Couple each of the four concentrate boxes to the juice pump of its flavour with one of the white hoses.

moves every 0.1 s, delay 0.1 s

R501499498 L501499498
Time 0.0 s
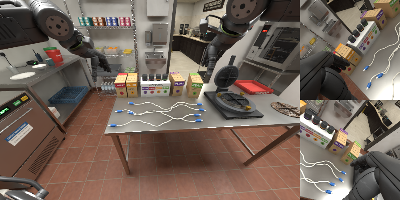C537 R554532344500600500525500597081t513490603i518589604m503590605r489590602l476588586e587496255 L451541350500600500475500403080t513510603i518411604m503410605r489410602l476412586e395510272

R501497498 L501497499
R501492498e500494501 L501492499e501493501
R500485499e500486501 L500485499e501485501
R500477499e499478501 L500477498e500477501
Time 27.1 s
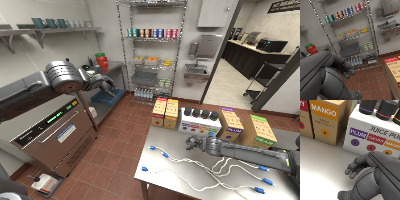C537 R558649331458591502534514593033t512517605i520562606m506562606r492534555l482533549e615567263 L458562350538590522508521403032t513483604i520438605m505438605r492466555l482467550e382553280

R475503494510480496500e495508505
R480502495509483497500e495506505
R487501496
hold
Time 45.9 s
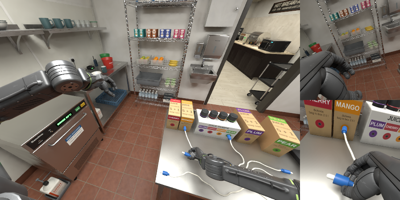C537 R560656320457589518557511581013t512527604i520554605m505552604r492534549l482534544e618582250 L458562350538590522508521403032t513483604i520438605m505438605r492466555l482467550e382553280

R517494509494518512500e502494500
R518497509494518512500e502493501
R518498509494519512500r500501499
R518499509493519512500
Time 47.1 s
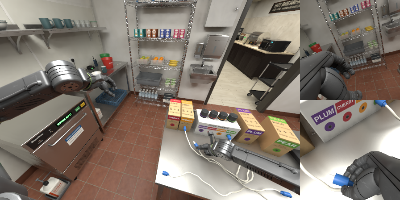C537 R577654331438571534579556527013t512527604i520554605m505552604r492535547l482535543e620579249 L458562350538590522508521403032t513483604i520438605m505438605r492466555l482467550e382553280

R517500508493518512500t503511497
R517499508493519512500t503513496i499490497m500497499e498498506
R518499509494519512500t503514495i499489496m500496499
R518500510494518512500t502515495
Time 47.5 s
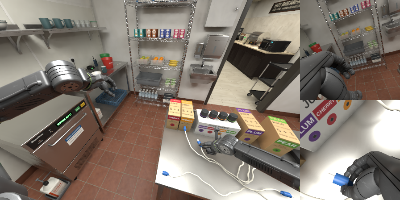C537 R583653334437565543573568505013t513527604i520554605m505552604r492536547l482535543e619579250 L458562350538590522508521403032t513483604i520438605m505438605r492466555l482467550e381553280

R517500512494518511500t502516495i498488496m500495499
R516501516494518511500
R515502521494517511500
R513503523495513509500
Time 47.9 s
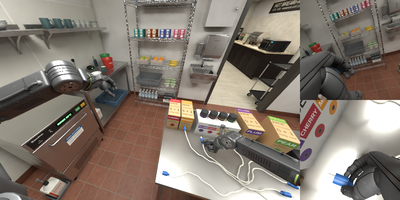C537 R589654339439560551562577485012t512528604i519554605m506551605r492536547l482535543e618579252 L458562350538590522508521403032t513483604i520438605m505438605r492466555l482467550e381553280

R509503522497509506500
R505502515499505503500
hold
Rt503513496i499489497m499497499
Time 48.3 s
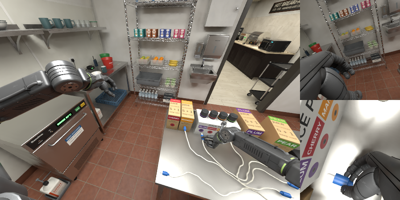C537 R592655346440557555554580476012t512528604i519554605m506551605r492536547l482535543e614581258 L458562350538590522508521403032t513483604i520438605m505438605r492466555l482467550e381553279

Rt502510497i499491497m500498499
hold
hold
hold
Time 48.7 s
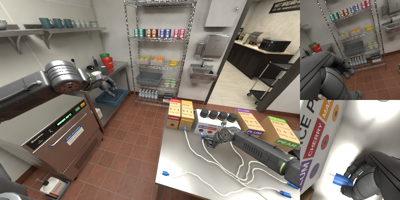C537 R592655347440557556554581476013t512527604i520554605m506552605r492536547l482535543e614582258 L458562350538590522508521403032t513483604i520438605m505438605r492466555l482467550e381553280

R501500503500501500500
R501500507
R501500510501501500500
R502500510
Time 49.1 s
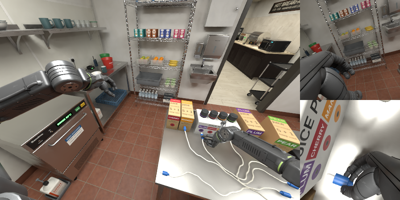C537 R592655348440557556554580475013t512527604i520554605m506552605r492536547l482535543e613582259 L458562350538590522508521403032t513483604i520438605m505438605r492466555l482467550e381553280

R502500508
R502499507
R502499507500501499500
R502499506
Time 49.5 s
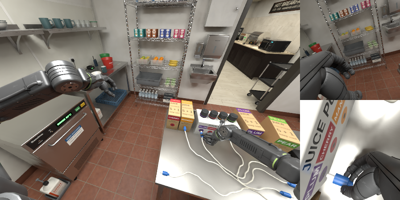C537 R593655351440557557554581476013t512527604i520554605m506552605r492536547l482535543e611583262 L458562350538590522508521403032t513483604i520438605m505438605r492466555l482467550e381553280

R502499506
R502499505
R501499504
hold
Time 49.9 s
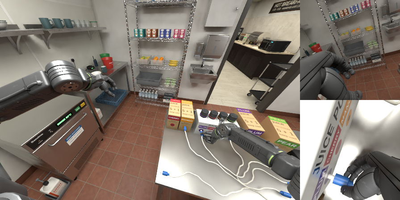C537 R594655354441557557554580475013t512527604i520554605m506552605r492536547l482535543e609583264 L458562350538590522508521403032t513483604i520438605m505438605r492466555l482467550e381553280

hold
hold
hold
R501499502t503519493i498487495m499494497
R502499506t505529486i498481492m499488494
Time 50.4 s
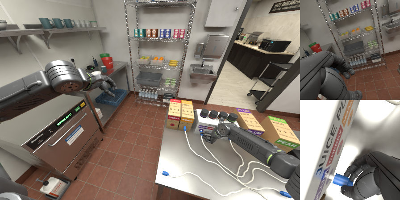C537 R594655354441557557554580475013t512527604i520554605m506552605r492536547l482535543e608583265 L458562350538590522508521403032t513483604i520438605m505438605r492466555l482467550e381553280

R503499510t505530485
R504500512t505530485i497480492m499488494
R504499513t505533482i495482493m499485492
R504499515t507536479i495480492m499483491
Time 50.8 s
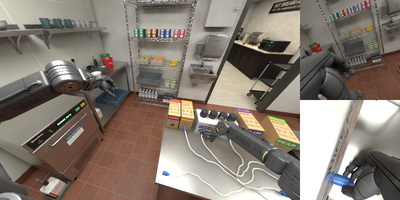C537 R595655358441558557554580475011t511528604i522552605m505551604r492536547l482535543e606584268 L458562350538590523508521403032t513483604i520438605m505438605r492466555l482467550e382553280

R504499514t508540475i495478490m499481489
Rt510540474i495477490m498480489
R502500506502500500500t509539475i492480491m499481489
R501500500t509537478i494481492m499482491e508495495
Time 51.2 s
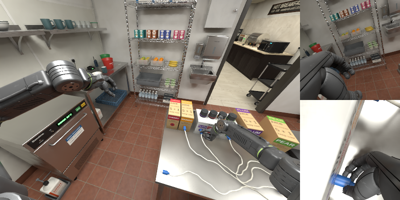C537 R595655360441558556554580474010t508529603i522552605m505551604r492536547l482535543e604585272 L458562351538590523508521403032t513483604i520438605m505438605r492466555l482467550e382553282

R499500496t510536479
R498500493t510535480m501483491
R498500494t509534481i496481492
R498500495t507533482m499484492
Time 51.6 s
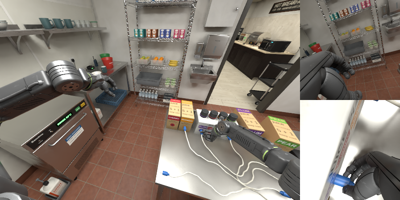C537 R594655357441557557554580475011t510528604i521552605m505551605r492536547l482535543e606583268 L458562350538590522508521402032t513483604i520438605m505438605r492466555l482467550e382553280

Rt506532483i497482493m499485492
hold
Rt508535481i499479492m502484492
Ri497480492
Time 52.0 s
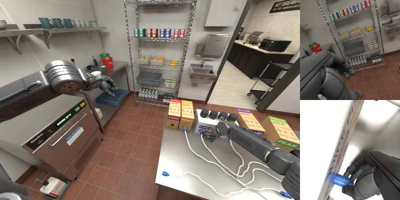C538 R594655356441557557554580475011t511528604i521553605m506551605r492536547l482535543e607582266 L458562350538590522508521403032t513483604i520438605m505438605r492466555l482467550e381553279

Rt505531484i497482493m498486492
R501500499t502516494i498492497m497494496r500498502l501499502
Rt500496500i498503499m498506499r500498506l500499503
R501499499t500489501i498509500m499511500r500498507l500499506
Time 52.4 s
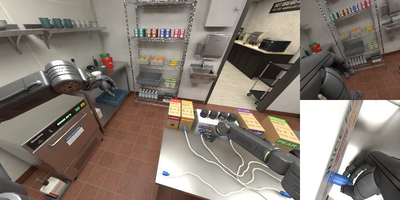C537 R594655357441557557554580475012t512527604i521553605m507551605r492535548l482534544e607583267 L458562350538590522508521403032t513483604i520438605m505438605r492466555l482467550e381553279

R501499498t500488500i500509500m500513501l500499504
R501498498t500490500i499507500m499508501r500500503l500499503
R502498497t500496500i500502500m499502500l500500501
R502497497t501500500l500500501
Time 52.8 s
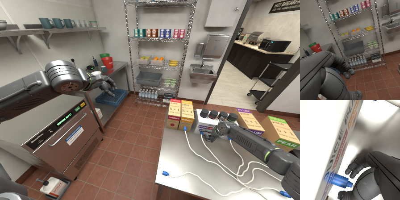C537 R594655356441557557554580475034t512516604i520562605m506563605r492534555l482533549e607583267 L458562350538590522508521403032t513483604i520438605m505438605r492466555l482467550e381553280

R504495494t500501500
R507491490
R509483484t500501500
R510472479
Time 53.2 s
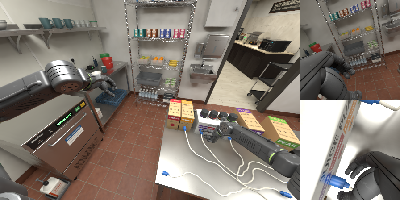C537 R596653354441557557554580475033t513516604i520562605m505562605r492534555l482533550e609582265 L458562350538590522508521403032t513483604i520438605m505438605r492466555l482467550e382553279

R504467475501497498500
R494469471503491495500
R484479470505486493500
R477489473507482491500
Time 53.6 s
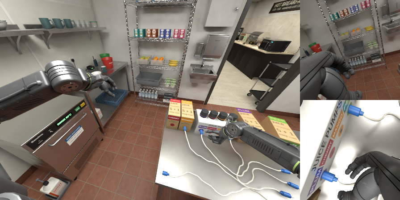C537 R596643346440558555558579480033t513517604i520562605m505562605r492534555l482533550e617576256 L458562350538590522508521403032t513483604i520438605m505438605r492466555l482467550e381553280

R474497476507481490500
R473502477507481490500
R473503478507481490500e505497491
R473503478507481489500
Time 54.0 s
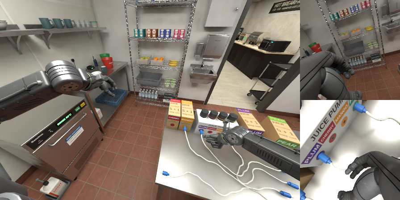C537 R588642338436561547570572500033t513517604i520562605m505562605r492534555l482533550e621574250 L458562350538590522508521403032t513483604i520438605m505438605r492466555l482467550e381553280

R473503478507481489500
R473503478507481489500
R473504477506481490500
R473503478507481490500
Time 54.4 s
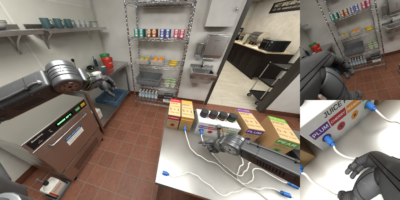C537 R579644330436567538576561522033t513517604i520562605m505562605r492534555l482533550e622574247 L458562350538590522508521403032t513483604i520438605m505438605r492466555l482467550e382553280

R473503478507481490500
R473503478507481489500
R473503478507481489500
R472503478507481489500
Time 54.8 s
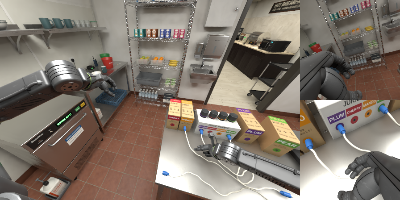C537 R570645323437572529576549544033t513517604i520562605m505562605r492534555l482533550e623575244 L458562350538590522508521403032t513483604i520438605m505438605r492466555l482467550e382553280

R472504478507481490500e498504501
R472503478507481490500
R473503478507481490500
R473503477507481489500
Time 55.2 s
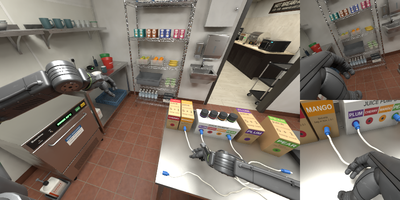C537 R560647316441578521569535564033t513517604i520562605m505562605r492534555l482533550e622577244 L458562350538590522508521403032t513483604i520438605m505438605r492466555l482467550e382553280

R472503477507481489500
R472503477507481489500
R472503478507481490500
R473504478506481490500
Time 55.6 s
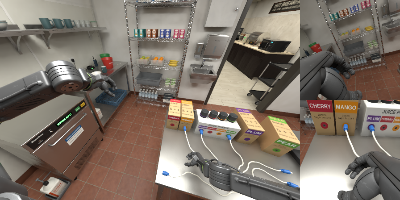C537 R551648308448584515556520580033t513517604i520562605m505562605r492534555l482533550e621580245 L458562350538590522508521403032t513483604i520438605m505438605r492466555l482467550e382553280

R472504478507481490500e494508509
R472504477507481489500
R473503478507482489500
R474503478506482490500
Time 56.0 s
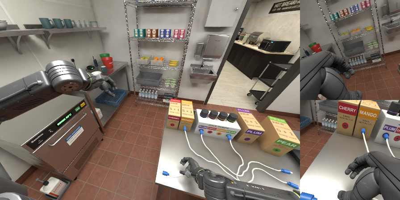C537 R542650301456589511539507592033t513517604i520562605m505562605r492534555l482533550e619583247 L458562350538590522508521403032t513483604i520438605m505438605r492466555l482467550e382553280

R480502483505486492500
R488501489
hold
hold
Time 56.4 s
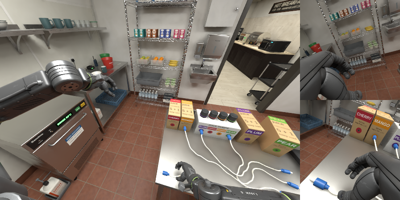C537 R536651296462592510525500597033t513517604i520562605m505562605r492534555l482533550e616587250 L458562350538590522508521403032t513483604i520438605m505438605r492466555l482467550e382553280

hold
hold
R494508502
R487517505500499500500
R481524507e481518517
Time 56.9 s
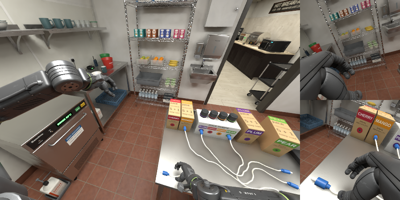C537 R535652296462592510525500597033t513517604i520562605m505562605r492534555l482533550e615587250 L458562350538590522508521403032t513483604i520438605m505438605r492466555l482467550e382553280

R479527508e478519518
R481526506
R485523504
R489519502
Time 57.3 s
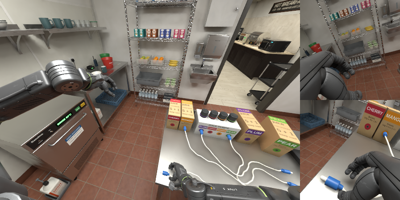C537 R528661299462592509524500597033t513517604i520562605m505562605r492534555l482533550e609594255 L458562350538590522508521403032t513483604i520438605m505438605r492466555l482467550e382553280

R491515501
R495510500
hold
hold
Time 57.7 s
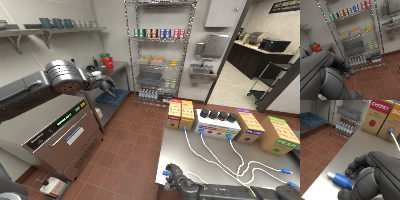C537 R525666299462592510524500597032t513517604i520562605m505562605r492534555l482533550e605598257 L458562350538590522508521403032t513483604i520438605m505438605r492466555l482467550e382553280

hold
Rt500502500i500497500m500498501
Rt500508500i500491500m500493501
Rt500511500i500488500m500489501
Rt500511500i500489500m500488500
Rt500503500i500494500m500495500
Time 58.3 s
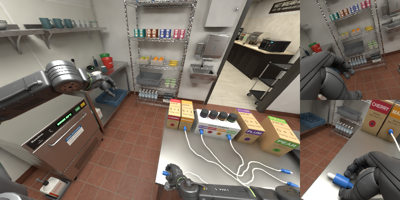C537 R525666300462592510524499597020t513523604i520555606m506557605r492534555l482533550e605598257 L458562350538590522508521403032t513483604i520438605m505438605r492466555l482467550e382553280

Rt500501500i499497499m500498500
Rt501508497i498494498m500499499
Rt502515495i498491497m499496498r500500498l501500498
R500499498t502520493i498489496m499494497
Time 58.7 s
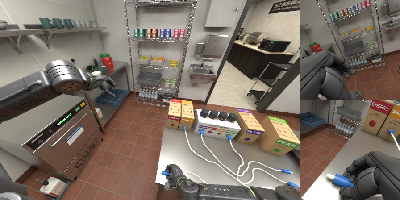C537 R525666300462592510524499597015t512524605i520552606m506551605r492534555l482533550e605598257 L458562350538590522508521403032t513483604i520438605m505438605r492466555l482467550e382553280

R501490498499503502500t502518494i498488496r500500497
R502480500498506503500m500494498l501500498e505492502
R503472504496511506500t502512497i498490497m500496499r500500498e506489503
R504470509494514508500r500500498l500500498e505489504
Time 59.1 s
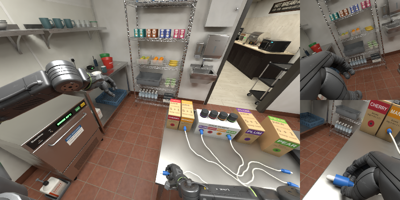C537 R525663299461592510527501596012t512526604i521552606m505550604r492534553l483533548e605597257 L458562350538590522508521403032t513483604i520438605m505438605r492466555l482467550e382553280

R505476514493517510500r500500498l500500498e504492503
R506483518493518511500t503513496i498491497r500500498e502495503
R507490521493519511500t503515495i498490497m500496498r500500498l500500498e500498503
R508495523493519511500t504517494i498489496m500495497r499500498e498500503
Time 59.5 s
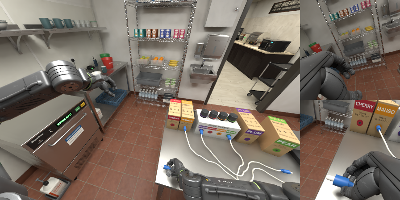C537 R526655304453588511543512589013t511526605i520552606m505550605r492534550l483533545e607595258 L458562350538590522508521403032t513483604i520438605m505438605r492466555l482467550e382553280

R508498524493519511500t504518494i498488496l500501499e497501503
R508499523493519511500m500494498r500501499e496501504
R508500524493519511500r500501499l500501499
R508500524493519511500l500501499
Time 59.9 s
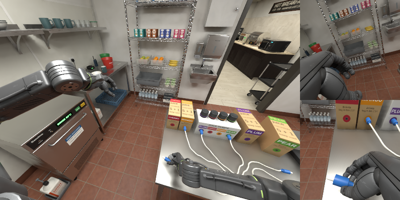C537 R528654312445582515560526576012t512526604i520552606m505550604r492534548l482534544e606595259 L458562350538590522508521403032t513483604i520438605m505438605r492466555l482467550e382553280

R508500524493519511500
R508499523493519510500
R508499523493519510500r500501499l500501500
R508499523493519510500
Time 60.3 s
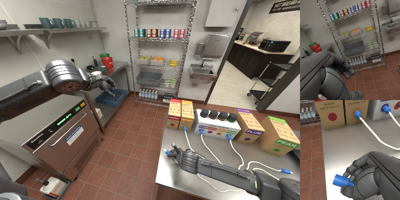C537 R531654321439576521571540558012t512526604i520552606m505550605r492535548l482535543e604596260 L458562350538590522508521403032t513483604i520438605m505438605r492466555l482467550e382553280

R507500524494520511500e492501508
R508500524494520511500
R508499524493519511500
R507499523493519511500
